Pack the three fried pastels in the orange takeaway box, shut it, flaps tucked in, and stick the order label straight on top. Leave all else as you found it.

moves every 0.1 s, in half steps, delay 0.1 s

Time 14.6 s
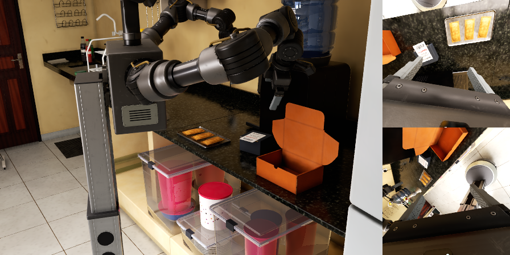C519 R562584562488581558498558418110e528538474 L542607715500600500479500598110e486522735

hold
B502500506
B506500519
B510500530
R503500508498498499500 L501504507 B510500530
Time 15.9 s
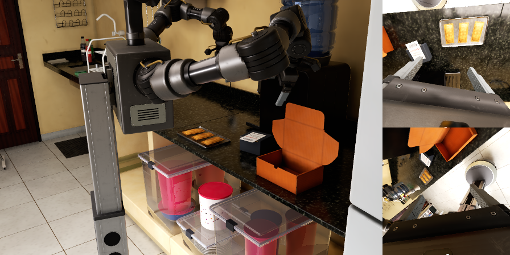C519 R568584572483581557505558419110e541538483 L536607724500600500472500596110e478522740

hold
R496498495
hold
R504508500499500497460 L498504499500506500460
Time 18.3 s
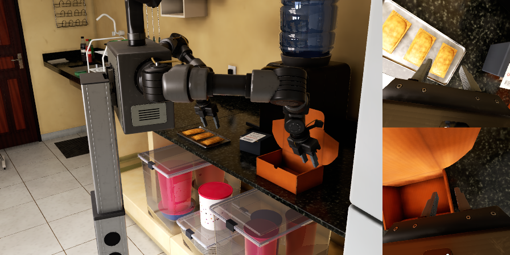C519 R609662592539588526555500417040e566569522 L521668721528594522573494432067e479569753

L502516501508520502500
L499504502
hold
hold
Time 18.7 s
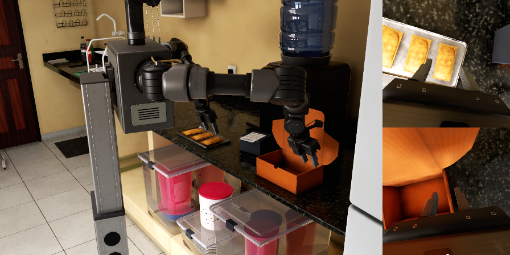C519 R609662592539588526555500416040e566569522 L521672721530593523559501420067e478573753

hold
hold
R502518501
R503536499497500501500
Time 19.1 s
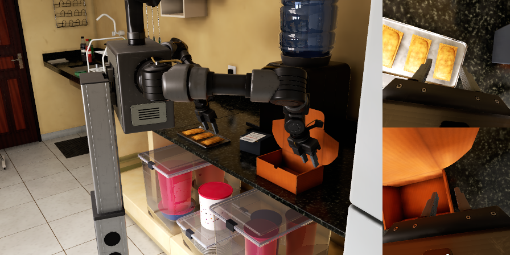C519 R609662592539588526555500416040e566569522 L521672721530593523560501420067e478573753

R501552498
R500556500
R500546500
R500530500
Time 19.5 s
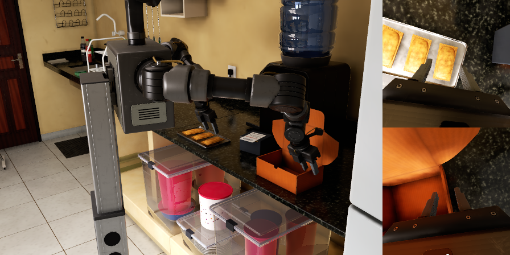C519 R609671592539589525555500416040e566575524 L521672721530593523560500420067e478573753

R498514499
hold
hold
R500500500500500500460
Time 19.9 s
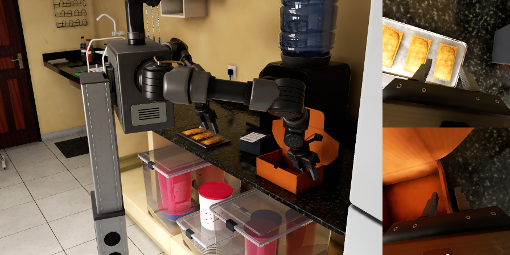C519 R609675592539589525555500416040e566578525 L521672721530593523560500420067e478573753

hold
hold
hold
hold
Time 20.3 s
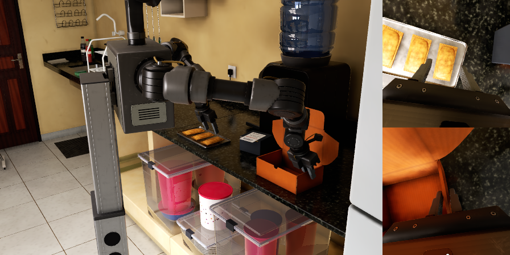C519 R609675592539589525555500416010e566578525 L521672721530593523560500420067e478573753

hold
R500498500
R500486500
R497472501
R489460508500504500500
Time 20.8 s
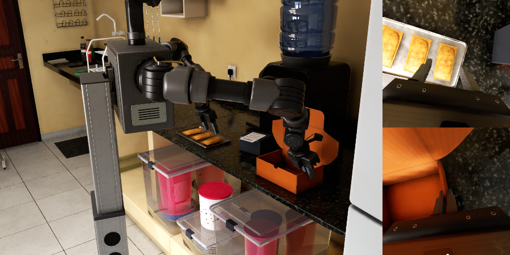C519 R609674592539589525555499416006e566577525 L521672721530593523560501420067e478573753

R477458517502508501500
R453470536500514500500
R434488550500518500500
R429504555500518500500e509504564
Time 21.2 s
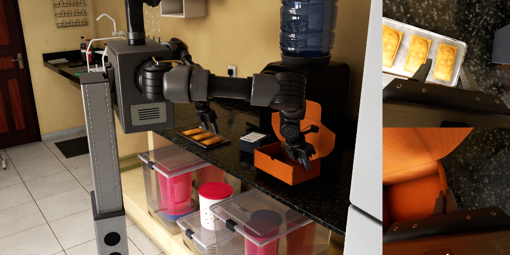C519 R604667595541588523550500413006e567573526 L521672721530593523560501420067e478573753

R440518547500516500500
R463532530500512500500
R485540510
R496534498
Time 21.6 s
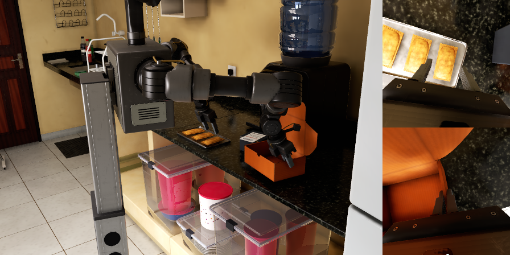C519 R592670605543588518540500408006e568576539 L521672721530593523560500420067e478573753

R500520496
R498508499
hold
R501500503
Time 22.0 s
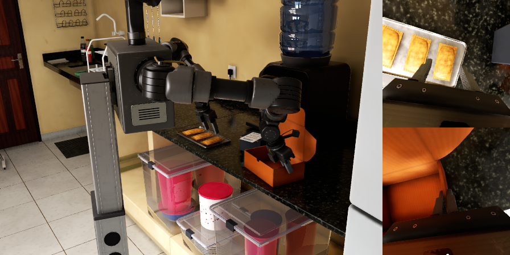C519 R592675604543588518539500408006e567580539 L521672721530593523560501420067e478573753

hold
hold
hold
L502518501
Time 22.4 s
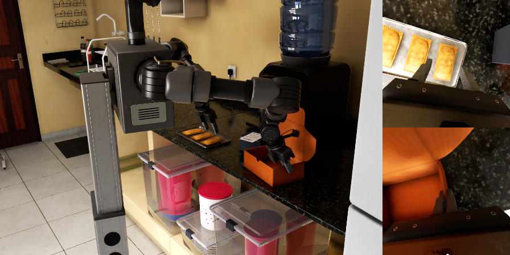C519 R592675605543588518539500408006e567580539 L521672721530593523560500420067e478573753

L501536503498502499500
L501552503
L501556503
L500546500
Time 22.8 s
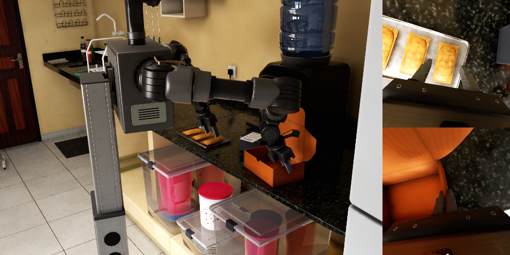C519 R592675605543588518539500408006e567580539 L521678721530593522559500419067e477578753

L500530500
L500514500
L498504499
hold
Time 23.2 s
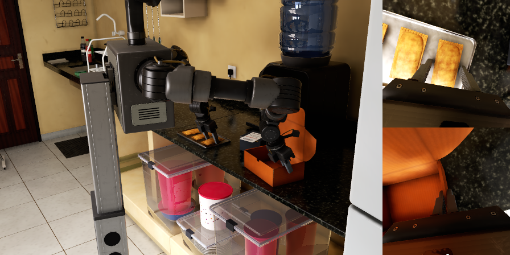C519 R592675605543588518539500408006e567580539 L522686722530593522559500419067e477583752

hold
hold
R500500500500500500530 L500500500500500500497
hold
